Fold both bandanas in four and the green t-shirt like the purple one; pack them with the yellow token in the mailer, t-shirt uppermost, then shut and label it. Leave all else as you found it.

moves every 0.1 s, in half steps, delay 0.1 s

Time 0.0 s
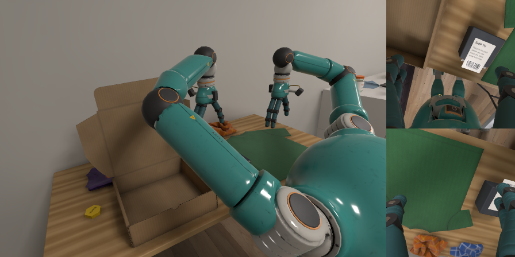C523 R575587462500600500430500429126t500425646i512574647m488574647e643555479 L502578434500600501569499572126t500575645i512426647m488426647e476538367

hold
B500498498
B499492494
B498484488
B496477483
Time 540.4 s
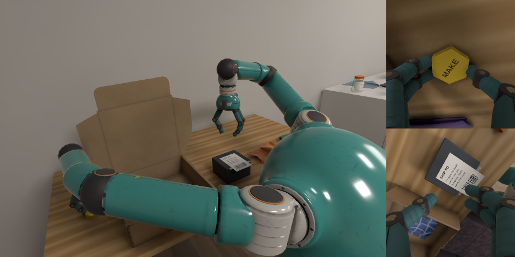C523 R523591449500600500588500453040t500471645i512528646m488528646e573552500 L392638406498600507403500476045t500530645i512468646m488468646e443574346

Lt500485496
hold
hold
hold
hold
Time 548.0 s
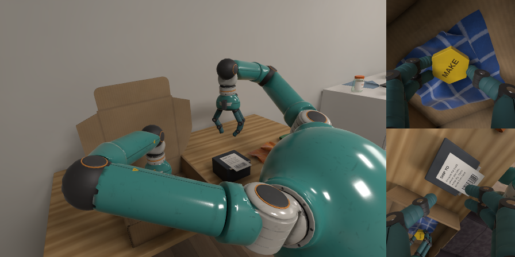C523 R522591449500600500588500453040t500471645i512528646m488528646e573552500 L457630406499600500401499511045t500530645i512468647m488468646e445559334

L500514488500502500500
L499510487
L496506484
L495504482
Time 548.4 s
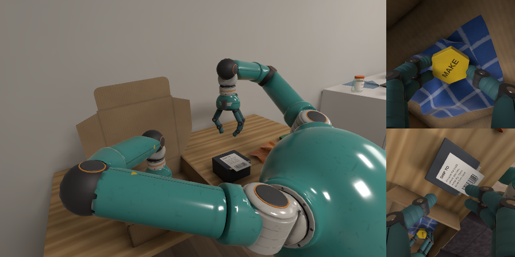C523 R522591449500600500588500453040t500471645i512528646m488528646e573552500 L457633403499600500401499512045t500530645i512468647m488468646e445560332

L494502481
L492502482
L492502482
L493502483
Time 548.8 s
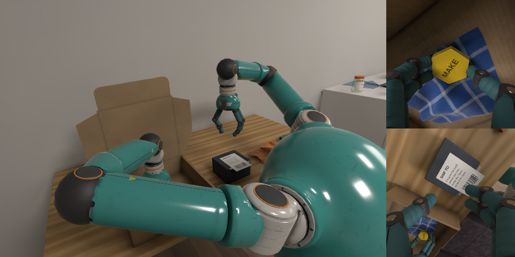C523 R522591449500600500588500453040t500471645i512528646m488528646e573552500 L456634399499600500401499512045t500530645i512468647m488468646e445561327

L495502487
L494502490
L496500493
L498500497
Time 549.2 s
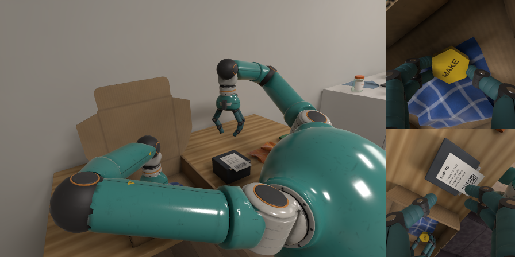C523 R522591449500600500588500453040t500471645i512528646m488528646e573552500 L454634396499600500401499512045t500530645i512468647m488468646e445561324

L499500498
hold
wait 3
L500502500
L500506500
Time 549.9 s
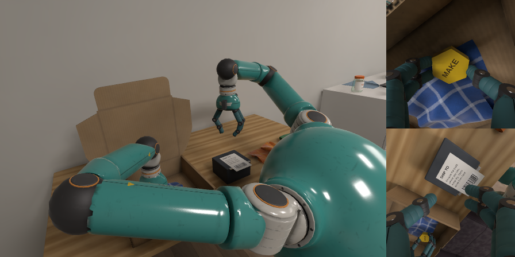C523 R522591449500600500588500453040t500471645i512528646m488528646e573552500 L454634396499600500401499512045t500530645i512468647m488468646e445562323

L500508500
L502506499
L502506499
L499506498
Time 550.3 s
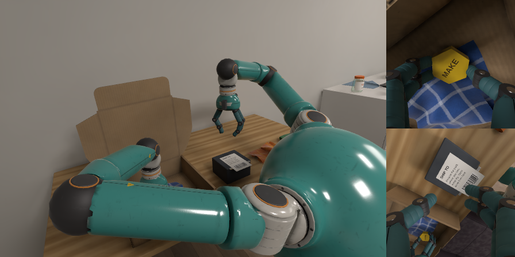C523 R522591449500600500588500453040t500471645i512528646m488528646e573552500 L454636396499600500401499512045t500530645i512468647m488468646e445562324

L499506498501500497500
L500506500
L500504500
hold
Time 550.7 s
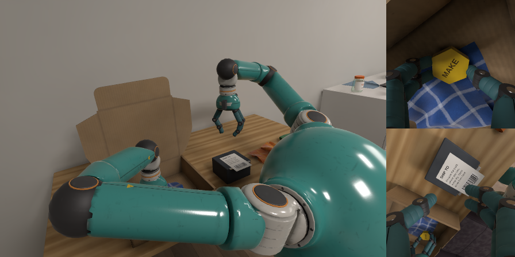C523 R522591449500600500588500453040t500471645i512528646m488528646e573552500 L454637395501600500401501512045t500530645i512468647m488469646e445563323

L500500500
hold
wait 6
Lt500491498i500507499m500507499
Lt500499500i500501500m500501500
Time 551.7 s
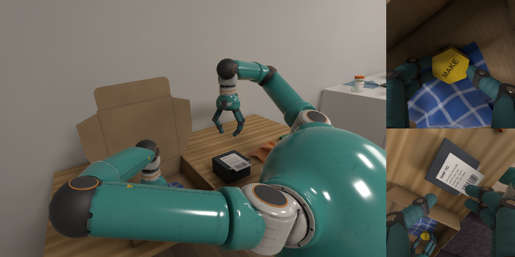C523 R522591449500600500588500453040t500471645i512528646m488528646e573552500 L454637395501600500401501512045t500530645i512468647m488469646e445563323

Lt500501500i500499500m500499500
Lt500502500i500497500m500497500
Lt500503500i500496500m500496500
Lt500504500i500496500m500496500
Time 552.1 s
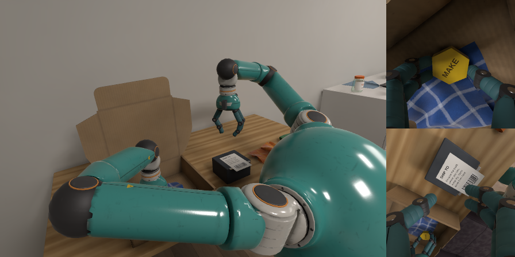C523 R522591449500600500588500453040t500471645i512528646m488528646e573552500 L454637395501600500401501512049t500533645i512466647m488467647e445563323

Lt500504500i500498500m500498500
hold
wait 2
L500498500
hold
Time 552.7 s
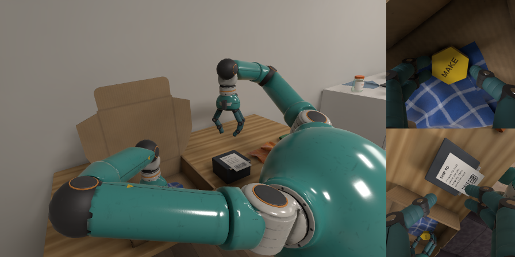C523 R522591449500600500588500453040t500471645i512528646m488528646e573552500 L454637395501600500401501512056t500537645i512464647m488464647e445563323

L500498500
L500496500
L500494500
L500488500
